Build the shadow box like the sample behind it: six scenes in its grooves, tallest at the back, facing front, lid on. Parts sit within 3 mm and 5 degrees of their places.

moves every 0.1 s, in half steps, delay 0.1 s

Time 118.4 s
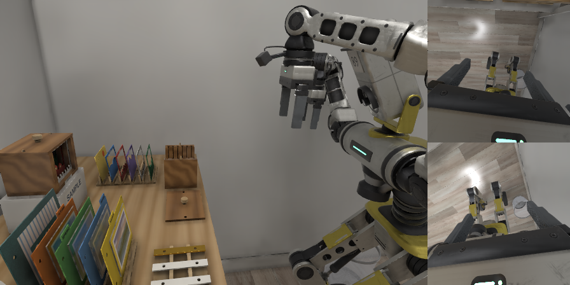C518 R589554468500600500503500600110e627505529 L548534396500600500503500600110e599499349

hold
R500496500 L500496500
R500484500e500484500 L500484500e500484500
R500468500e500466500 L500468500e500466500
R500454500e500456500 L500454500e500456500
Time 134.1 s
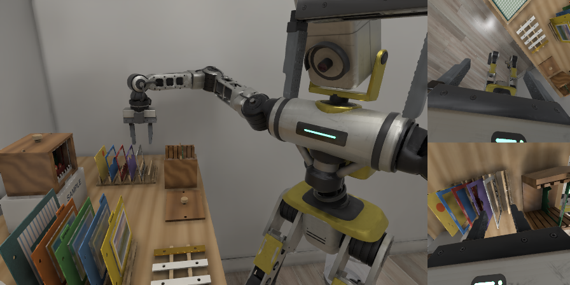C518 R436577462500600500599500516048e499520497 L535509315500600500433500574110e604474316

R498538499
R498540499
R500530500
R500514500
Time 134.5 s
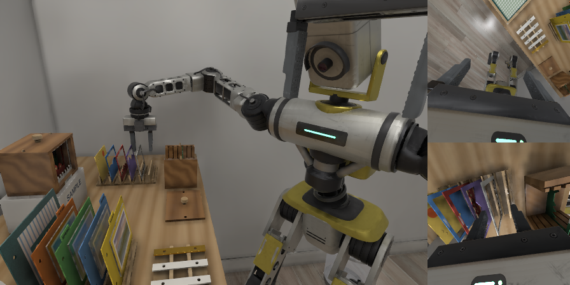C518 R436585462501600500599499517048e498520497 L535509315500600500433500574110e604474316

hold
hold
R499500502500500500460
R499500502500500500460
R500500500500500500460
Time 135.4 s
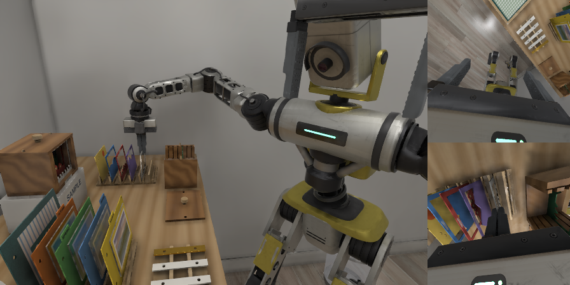C518 R436585462501600500599499517001e498521497 L535509315500600500433500574110e604474316

R513432500
R526418499
R546418499
R564426498500502500500
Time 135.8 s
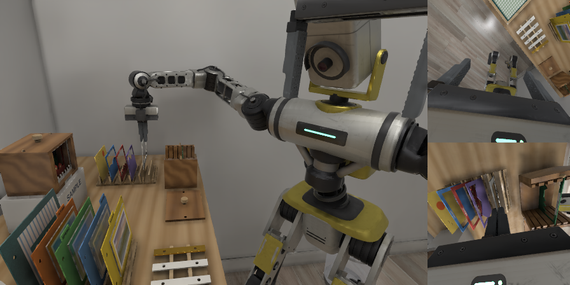C518 R439572462500600500599500517001e501519498 L535509315500600500433500574110e604474316

R580440498
R590454498
R596468500500500500500
R598482499
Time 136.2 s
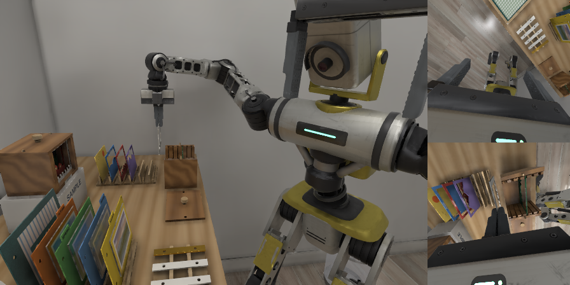C518 R458557462500600500599500516001e519511503 L535509315500600500433500574110e604474316

R598494496
R591504496498502499500
R571508499
R550508500
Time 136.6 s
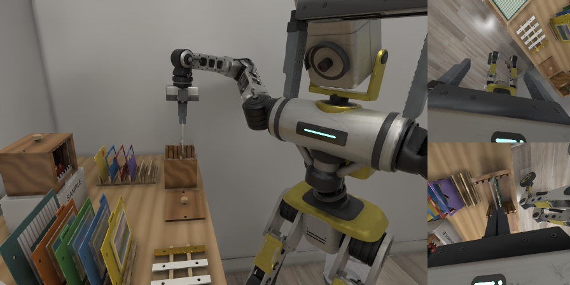C518 R476556461499600500599501515001e533511505 L535509315500600500433500574110e604474316

R526506499
hold
hold
hold
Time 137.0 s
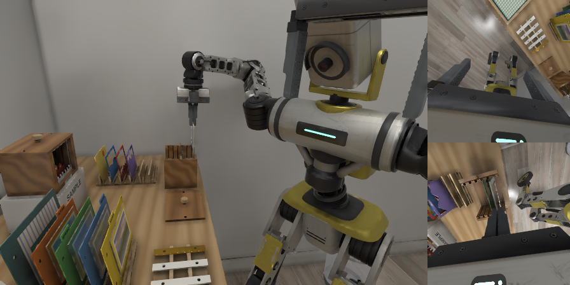C518 R483557461499600500599501515001e539512506 L535509315500600500433500574110e604474316

R500514500501500498500
R500530500
R500538500e496516505
R500542500500498500500e493532510
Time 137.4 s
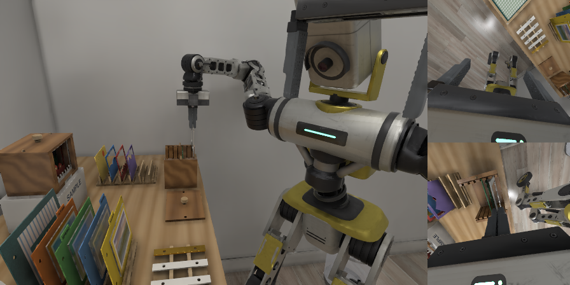C518 R483561461500600501599500515001e538514506 L535509315500600500433500574110e605474316

R500558500e492538511
R500576500500500500500e494528508
R500582500
R500574500
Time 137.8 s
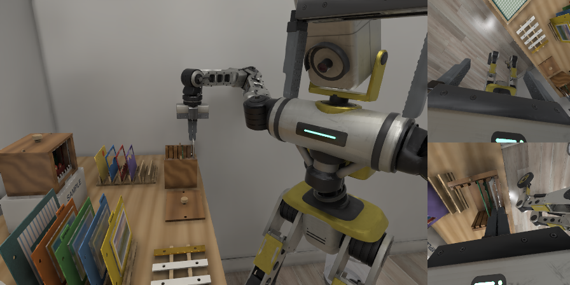C518 R483575461501600500599499515001e537519508 L535509315500600500433500574110e605474316

R500554500
R500534500
R500516500
hold
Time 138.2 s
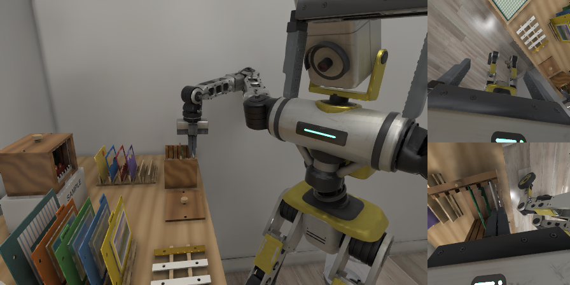C518 R483586461500600500599500515001e536520508 L535509315500600500433500574110e605474316

hold
R500500500
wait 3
R500500500500500500510
R500500500500500500509
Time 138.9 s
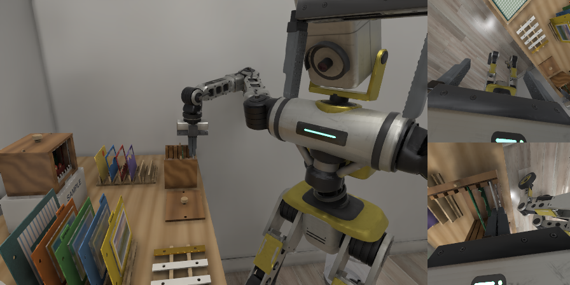C518 R483586461500600500599500515001e536520508 L535509315500600500433500574110e605474316

hold
hold
hold
R500482500
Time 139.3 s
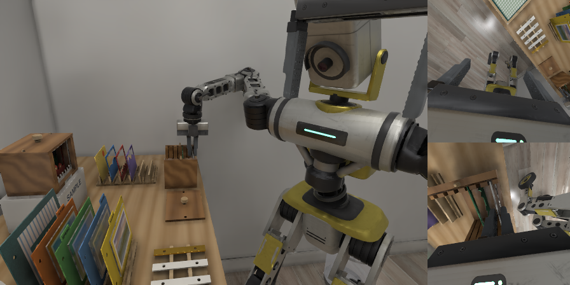C518 R483586461500600500599500515010e536520508 L535509315500600500433500574110e605474316

R500460500
R483448500
R460448500
R430460500
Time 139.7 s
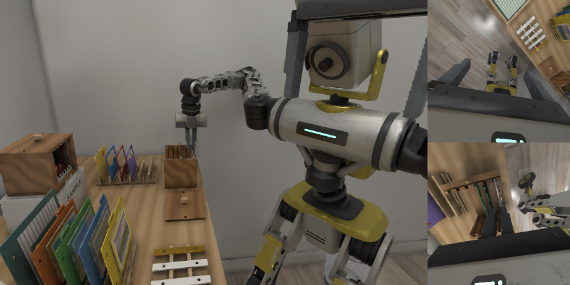C518 R479576461500600500599500515010e533519508 L535509315500600500433500574110e605474316

R408478498
R398494498
R396502499
R396508499
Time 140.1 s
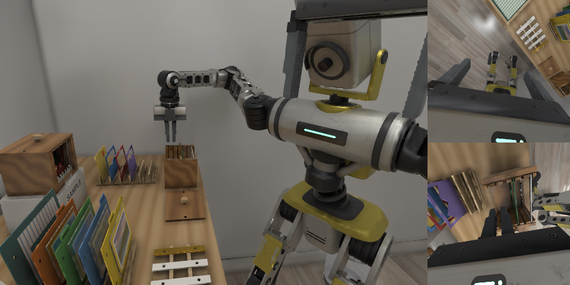C518 R458573461501600500599499515010e514520505 L535509315500600500433500574110e605474316

R397512500e418532473
R400514500
R403512499
R423510499
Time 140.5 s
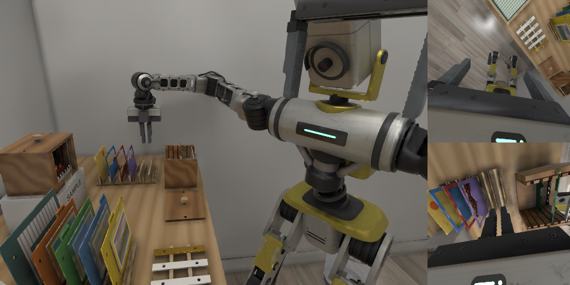C518 R438575461501600500599499515010e501525500 L535509315500600500433500574110e605474316

R444508501500498503500
R469504501
hold
hold
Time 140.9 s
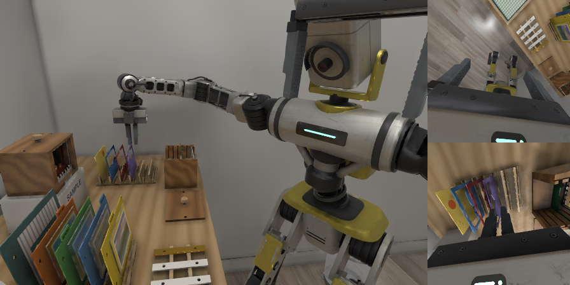C518 R428577461500600500599500516010e491531494 L535509315500600500433500574110e605474316

R500500500500500500538
hold
hold
hold
